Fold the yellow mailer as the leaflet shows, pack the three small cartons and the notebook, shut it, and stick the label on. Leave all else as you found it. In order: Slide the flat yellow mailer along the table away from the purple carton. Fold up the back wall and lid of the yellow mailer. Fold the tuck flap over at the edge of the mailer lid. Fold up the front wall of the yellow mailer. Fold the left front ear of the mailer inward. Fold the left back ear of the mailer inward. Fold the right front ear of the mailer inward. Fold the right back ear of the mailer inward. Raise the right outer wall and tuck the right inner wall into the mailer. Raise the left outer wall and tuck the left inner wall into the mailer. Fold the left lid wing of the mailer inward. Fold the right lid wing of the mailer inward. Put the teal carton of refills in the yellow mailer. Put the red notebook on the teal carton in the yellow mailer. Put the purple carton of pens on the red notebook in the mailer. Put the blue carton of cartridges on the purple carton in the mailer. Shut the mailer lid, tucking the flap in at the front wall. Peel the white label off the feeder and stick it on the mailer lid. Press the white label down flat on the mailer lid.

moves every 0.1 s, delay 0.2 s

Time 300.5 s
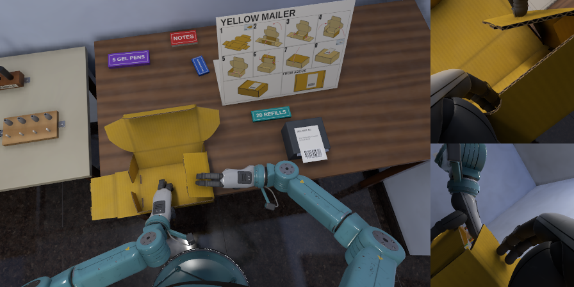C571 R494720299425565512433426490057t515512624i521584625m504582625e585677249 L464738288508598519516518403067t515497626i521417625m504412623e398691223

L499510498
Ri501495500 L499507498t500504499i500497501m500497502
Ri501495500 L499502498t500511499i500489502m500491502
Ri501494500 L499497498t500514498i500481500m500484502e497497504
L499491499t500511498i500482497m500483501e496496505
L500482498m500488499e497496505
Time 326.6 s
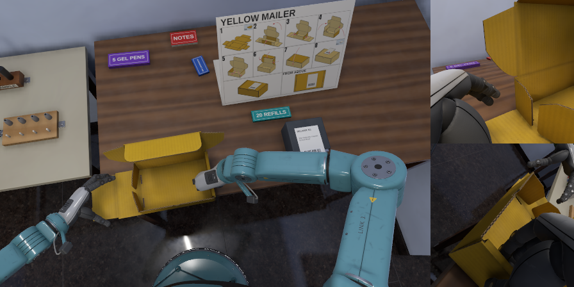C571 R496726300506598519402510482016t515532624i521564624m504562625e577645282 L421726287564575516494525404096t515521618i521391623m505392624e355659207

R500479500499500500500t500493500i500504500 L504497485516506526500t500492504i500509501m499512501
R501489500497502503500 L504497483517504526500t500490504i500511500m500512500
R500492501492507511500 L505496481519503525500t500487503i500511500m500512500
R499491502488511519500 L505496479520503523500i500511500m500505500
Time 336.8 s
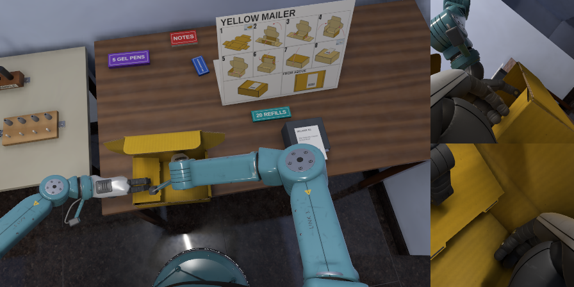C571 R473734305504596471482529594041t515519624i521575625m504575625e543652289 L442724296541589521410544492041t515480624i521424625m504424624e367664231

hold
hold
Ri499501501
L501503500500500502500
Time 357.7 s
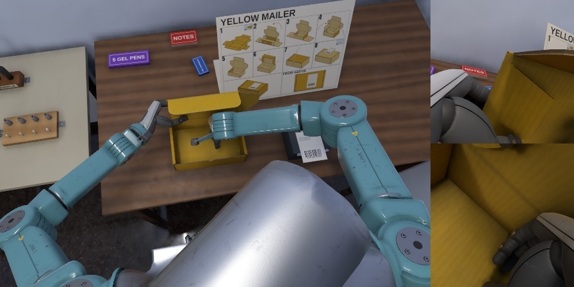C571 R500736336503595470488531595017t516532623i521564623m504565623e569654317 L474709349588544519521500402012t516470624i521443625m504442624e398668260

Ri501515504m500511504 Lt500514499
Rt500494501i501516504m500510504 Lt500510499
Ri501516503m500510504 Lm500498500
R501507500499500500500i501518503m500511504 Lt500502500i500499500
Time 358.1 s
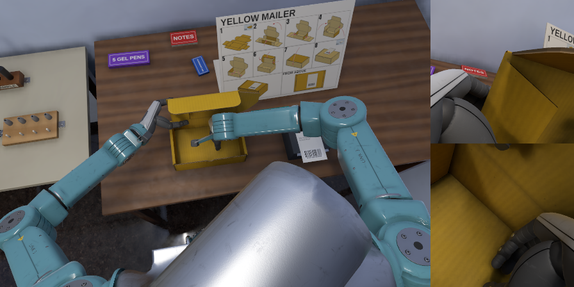C571 R501736335504595469488532594023t515526624i521561623m504565623e569654317 L474709349588544519521500402044t515486624i521427626m504427625e398668260

R501507500i501518503m500511504 Lt500499500
Ri501518503m500511504 Lt500497501
Lt500496501
Ri501516502 Lt500495501
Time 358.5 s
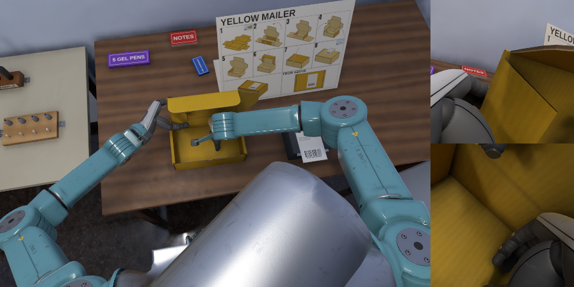C571 R500735336504595469488531594028t515525624i521566624m504568625e569654317 L474709349588544519521500402048t515489623i521426626m504426625e398668260

Ri501516502 Lt501495500
Ri501516502m500509502 Lt501495500
Lt501495500
Ri501516502
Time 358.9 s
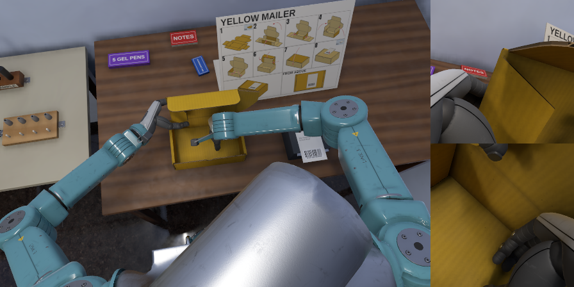C571 R500735336503595469488531594030t515524624i521568625m504569626e569653317 L474709349588544519521500402045t515486625i521426626m504426625e398668260

Rm499509502 Lt500496500
Ri501517501m499508502
hold
L499501501
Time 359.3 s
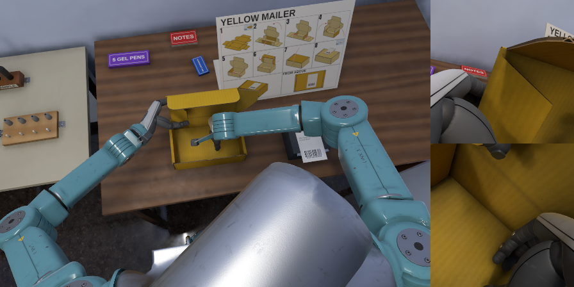C571 R500735336503595469488531594030t515524624i521568625m504570626e569653317 L475709349588544519521500402042t516483625i521426626m504426625e398668260

L493501498t500497499
L485501495
Ri501517502 L478501495
Rm500507502 L474501496t499499500
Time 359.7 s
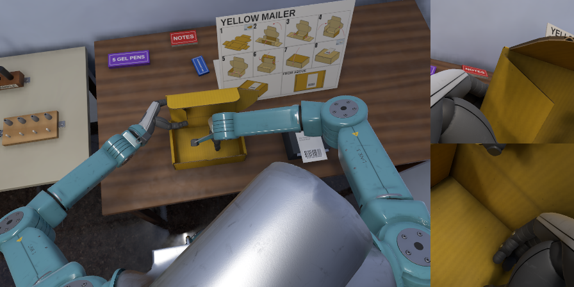C571 R500735336503595469488531594031t515524624i521569625m504570625e569653317 L473709348588544519521500402041t516482624i521426626m504426625e398668259

L468501495
L463500493499500500500t500501501
R503504495501500500500m500506502 L464499482493498506500
R504495491505499500500 L469497469485496513500
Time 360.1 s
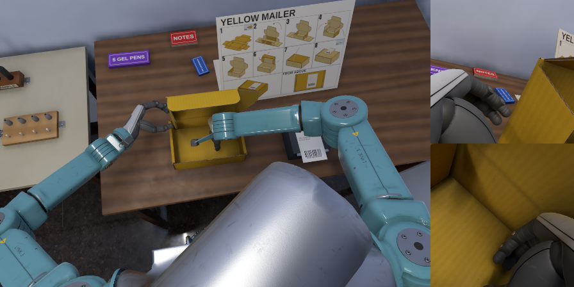C571 R500735336503595469488531594031t515524624i521569625m504570625e569653317 L461709346588544519521501402039t515480624i521426626m504426625e392660258

R504485489507499500500 L484496457481498518500e478468474
R502477490507499500500i501507500m500497500 L500496450480501519500t500499500e484470482
R501476492505499501500i499490499m500494498 L513497447481505519500
R501479495503500501500i499485499 L520498448481508520500
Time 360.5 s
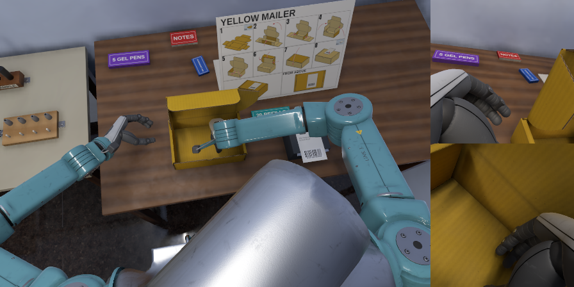C571 R501730332503597477487524596041t515524624i522585627m504576627e572653318 L450709332577563511526485404040t515481625i521426626m504426625e382648250

R505480497499500510500i499487499m500497499e524490502 L531499457483512520500
R509479499496500522500e548493496 L543500468486516521500
R514477501494502529500m500499500 L553501485490518523500
R516477501493503531500 L557502500493518525500e550509581
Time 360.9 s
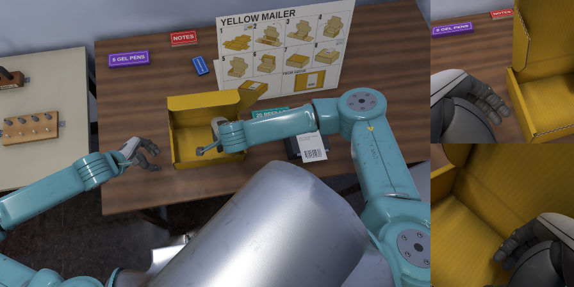C571 R502721330494598479485519597031t515524624i521571626m504570625e577648319 L458709311556582485521469407040t515481625i521426626m504426625e380642250

R521480502493505531500 L555503513495515527500e566504584
R527485503493507531500 L549504522497511528500e577500575
R535491504494508530500 L535508533499506520500e564499550
R541496505494509530500 L518514544500502509500
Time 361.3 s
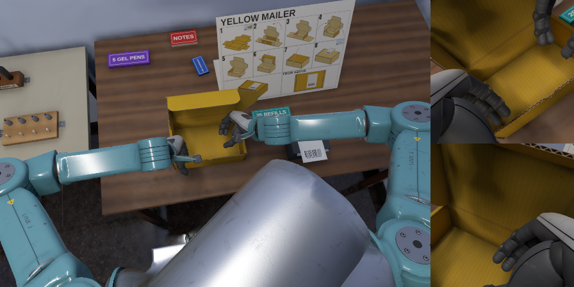C571 R508712331452583473481520596030t515524624i521570626m504569625e603648311 L479710311518593469512466407040t515481625i521426626m504426625e399645279

R545497505496508526500 L505526545
R548498507498506521500 L500538537
R542498511502507517500 L499537524
R532500515504510513500 L499529513
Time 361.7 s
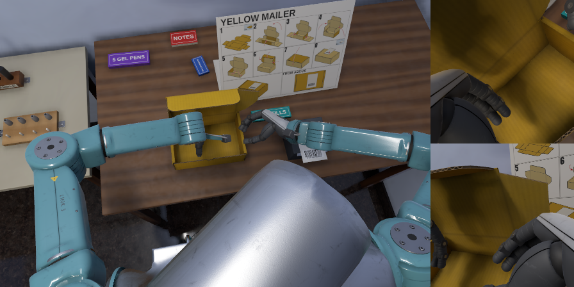C571 R527708333419554477485519597030t515524624i521570626m504569625e627649289 L486720329504594467513467407040t515481625i521426626m504426625e422649293

R526501516505511511500 L499523507
R521501518506513509500 L498519504
R516503520507516506500 L499515503e504504500
R514504521507518503500 L500513502
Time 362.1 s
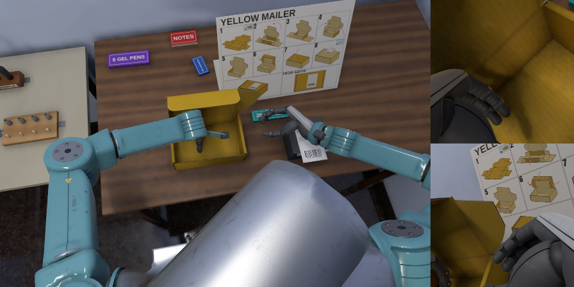C571 R537707339410542491495511599030t515524624i521570626m504569625e631654279 L486730333504594467513467407040t515481625i521426626m504426625e425653293

R514503524506521499500 L500513502
R516502528504526494500e470546465 L499514501
R514502524501523493500 L500512499i500498500
R508501514500513496500 L500511497i500495501
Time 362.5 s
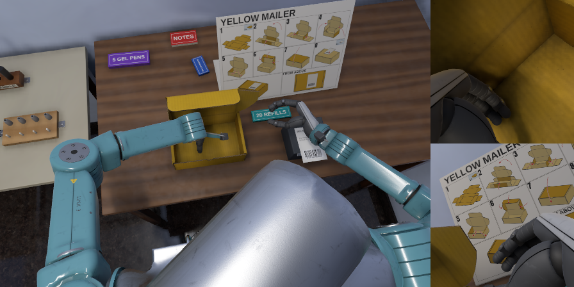C571 R544708349410540519521502598030t515524624i521570626m504569625e627671264 L486734335505595468513468406038t515481625i521429625m504427625e427655293

Li500493501m500496501
Li500492502
Li501490502m500494502
Li501489502m500493502
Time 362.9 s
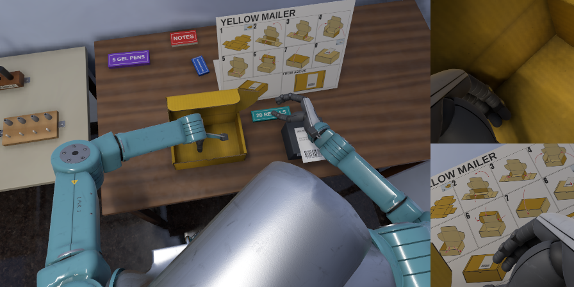C571 R547709355417544533537500593030t515524624i521570626m504569625e619679257 L486735335505595470513470406035t515480625i521431624m504429624e427655292

Li501488502m500492502
Li501487502
R499500502 Li501486502m500491502
Li501485502
Lm500491503
Li501484503m500490503
R500501501 Li501483503
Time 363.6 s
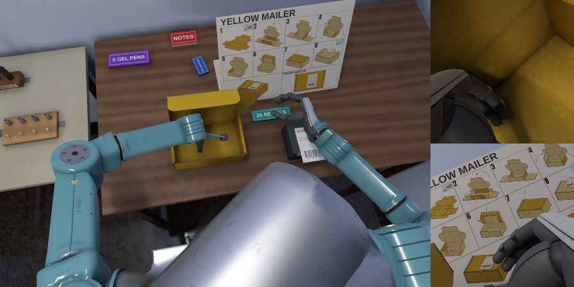C571 R547709355417544533537500593030t515524624i521570626m504569625e619680258 L486735335505595470513470406036t515480625i521430624m504428624e427655292

R499501503 Li501482502m500490502
R494502514 Lm500490502
R488502525500501500500 Li502481501m500490502
R483502531 Li502480501
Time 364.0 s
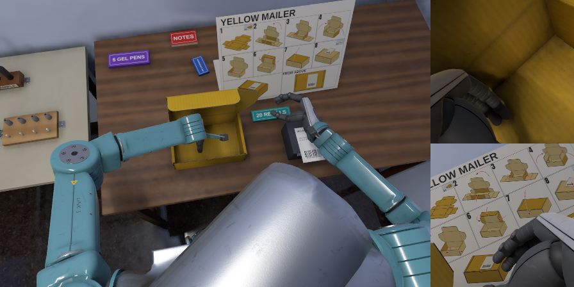C571 R546709355417544533537500593030t515524624i521570626m504569625e619680258 L486735335505595470513470406037t515480625i520430625m504426625e427655292

R479502529
R476501523 Li502479501
R475501516 Li503478501
R480501505
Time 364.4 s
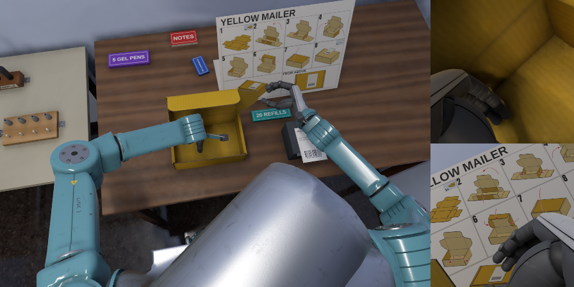C571 R539709367417544534538500593030t515524624i521570626m504569625e612683268 L486735335505595470513470406038t515480625i521429625m504426625e427655292

R488501494 Li503477501m500490503
R493501483
R493500477 Li503476500
R491500475 Li503475500
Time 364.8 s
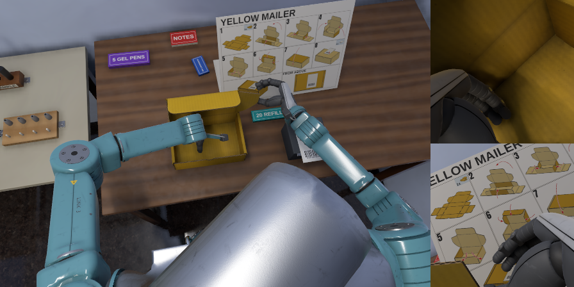C571 R532709367417544534538500593029t514526624i521570626m504569625e606686271 L486734335505595470513470406038t515480625i521429625m504426625e427655292

R489500478t502497501
R486501484500497500500t503497501e499502492 Li502477500
R482500490500494500500t502497501e502497505
R481500495500489500500t502497500
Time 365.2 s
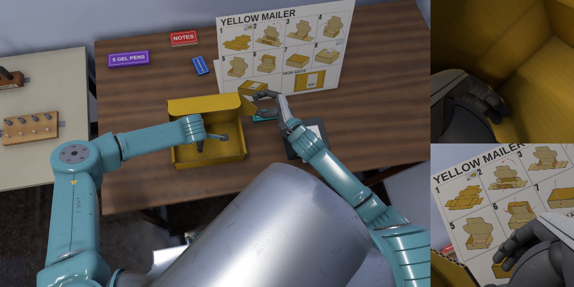C571 R528709356416544533536500593029t515525625i521570626m504569625e604689262 L486734335505595470513470406040t515480625i521426625m504425626e427655292

R479501497499484501500
R479501500499482501500t502495500 Lm499492502
R478501501500481500500
R476501502500482500500t502494501 Li502476500
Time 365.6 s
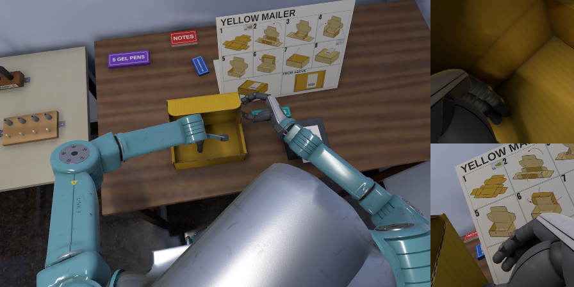C571 R520709354412544518520500598028t515527624i521570626m504569625e608685268 L486734335505595470513470406040t515480625i521426625m504425626e427655292

R476501504499484500500
R477501505499490500500 Li502476499
R480502504500495499500t502500500
R486502502t502502500 Lm500493501
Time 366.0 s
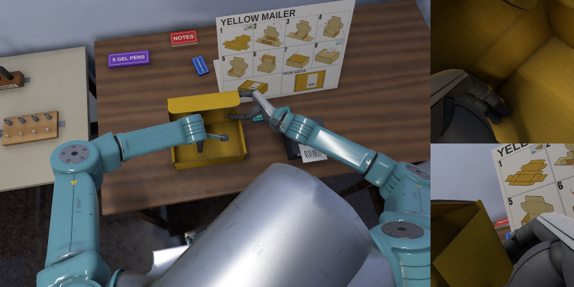C571 R511709354410543497496500600034t515521625i521570626m504569625e610674286 L486734335505595471513470405040t515480625i521426625m504425626e427655292

hold
R499502502499500500500t501503500 L498513497
Rt500503500 Li501481500m500495501
R500501502t500503500
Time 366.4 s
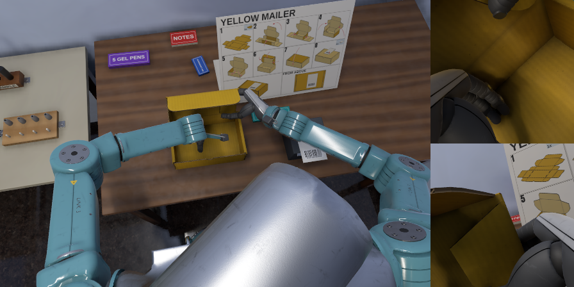C571 R506709354410544495494499600034t516521625i521570626m504569625e607673291 L486734335505596471513470405042t515480625i521423625m504423626e427655292

Rt500503500 Li501482500m501496501
Rt499501500i500494500m500495500 Li501483501
Lm501497502
Ri500493500m500495500 Li501484501m500497501
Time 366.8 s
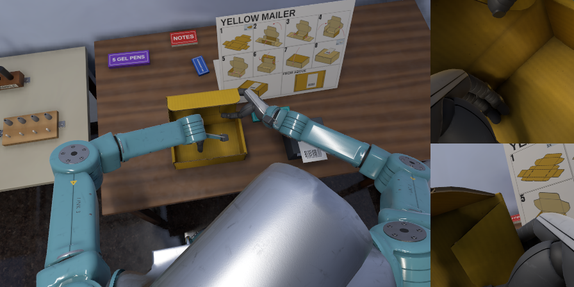C571 R506709354410544494494500600032t516523625i521569626m504569625e607673291 L486734335505596471513471405042t515480625i521423625m504423626e427655292

Ri500494500m500495500 Lm500498501
Rt499503499i500498499m500499499 Li501484501
Rt500508498i500497498m500499499
Rt500512498i500495498m500499499 Li501484501m500498501
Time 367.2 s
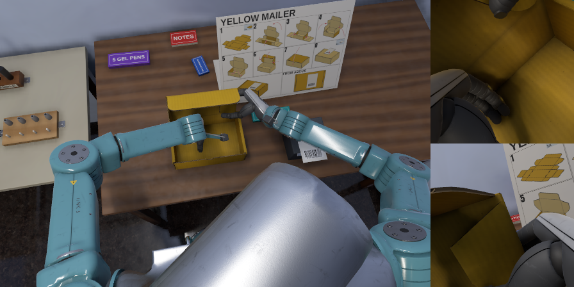C571 R506709354410544494494500600025t516522625i521562626m504563626e607673291 L486734335505596471513471405042t515480625i521424626m504424626e427655292

Rt501511498i500494498 Li501484500m500498500
Rt501509498i500493498m500498499 Li501485500m500499500
Rt501507498i499492498m500497499
Ri499492498 Lm500499500
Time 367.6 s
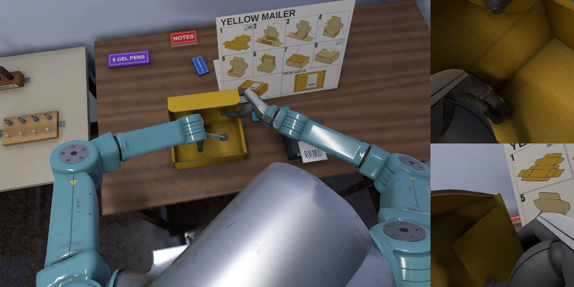C571 R506709354410544494494500600016t516530623i521560625m504562624e607673291 L486734335505596471513471405041t515480625i521424626m504424626e426655292

Rt500505499m500498500
Rt500505499i500494498m500498500 Li501486501
Ri500494498 Lm500499499
Rt500505499i500494498m500498500
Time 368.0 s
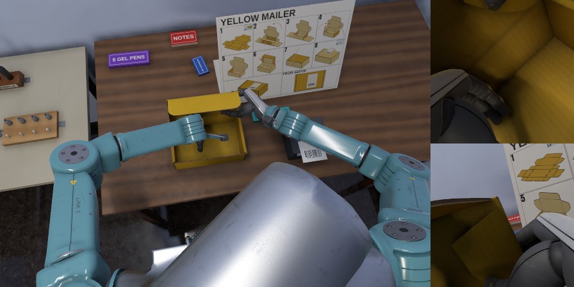C571 R506709354410544494494500600009t516534623i521556624m504559624e607673291 L486734335505596472513471405041t515480625i521424626m504425626e426655292

Ri500494498m500498500
Rt500505499i499494498m500498500 Li500487501
Ri499493498m500497499
Rt500505499 L500501501500500500500
Rt500506499i500493498m500497499
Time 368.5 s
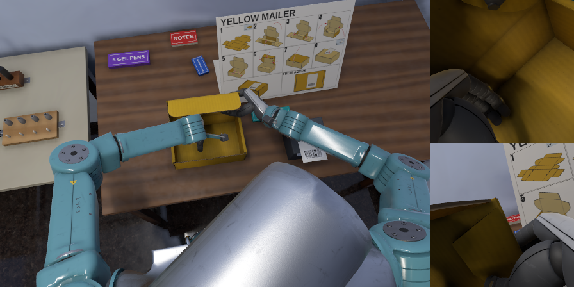C571 R506709354410544494494500600006t516535623i521555624m504557624e607673291 L486734335506596472513471405040t515480625i521424626m504426625e426655292

Li501489500
Rt501507498 Li501494499
Rt501508498i499493498m500497499 Li501497499
Rm500496499 L500500501500500500500i501499500
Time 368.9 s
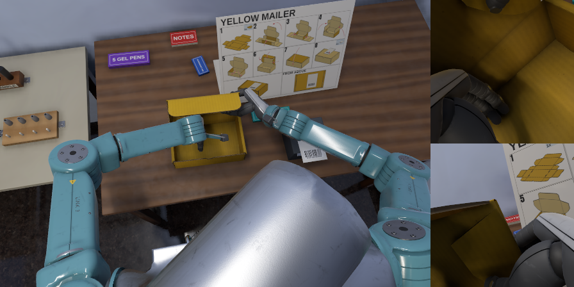C571 R506709355410544494494500600006t516535624i521554624m504556624e607673291 L486734336506596473513472405044t515480625i521418627m504425625e426655292

Li500501500m500500501
Li500503500
Li499507499
Li500507500m500501500
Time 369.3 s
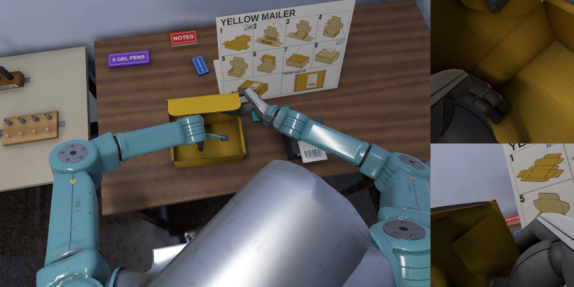C571 R506709355410544494494500600006t516534624i520554625m504556624e607673291 L486734336506596473513473405045t515480625i522417626m504424625e426655292

Rt500505498i500496498m500498499 Lt500503500i500502500m500498500
Rt500501500i500499500m500499500
Rt500499500i500501500m500501500
Rt500499500i500502500m500502500 Lm500499500
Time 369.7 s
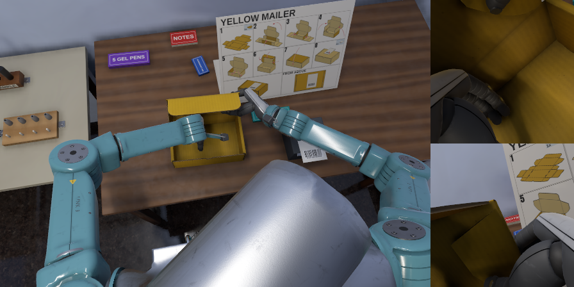C571 R506709355410544494494500600006t516534624i520554625m504556624e607673291 L486734336506596473513472405042t515481625i521424626m504425626e426655292

Rt500498500i500502500m500503500 Lm500499499
Rt500498500i500502500m500503500
Rt500492500i500511500m500509500 Lm500499499
Rt500487500i500517499m500512500
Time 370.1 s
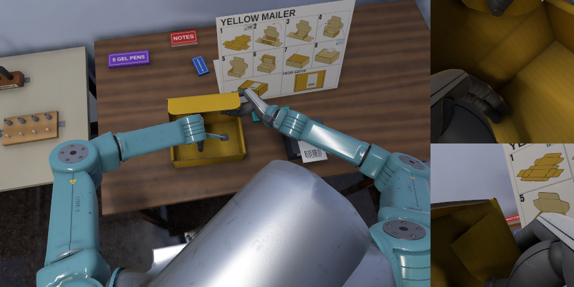C571 R506709355410544494494500600011t516532624i521557625m504558625e607673291 L486734336506596473513472405045t515483625i521423626m504423626e426655292

Rt500487500
Rt500490499i500506500
Rt500494500i500500501
Rt500499500i500502501m500501501
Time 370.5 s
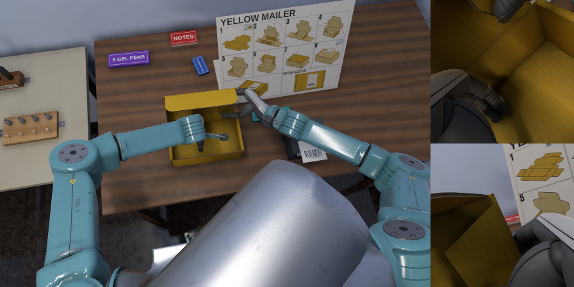C571 R506709355410544494494500600036t515520624i521572625m504569625e607673291 L486733336506596473513472405046t515483625i521423626m504422625e426655292

Rt500509500i501500500m500499500
Rt501513499i500498499
Rm500498499
Ri500498500m500496499
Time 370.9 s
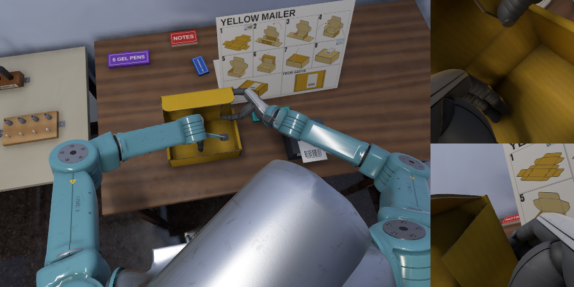C571 R506709355410544494494500600041t515517624i521574625m504572625e607673291 L486734336506596473513472405046t515483625i521423626m504422625e426655292

Rt500502500m500497499
hold
hold
hold
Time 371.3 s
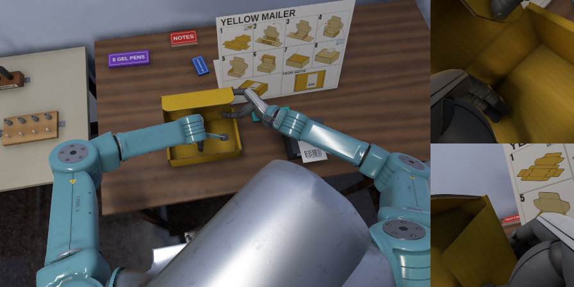C571 R506709355410544494494500600031t516525623i521571625m504570625e607673291 L486734336506596473513472405046t515483625i521423626m504422625e426655292

hold
Rm500498500 L500500499
R501500500
Ri500501500m500499500 L500500499
Rt499500500
hold
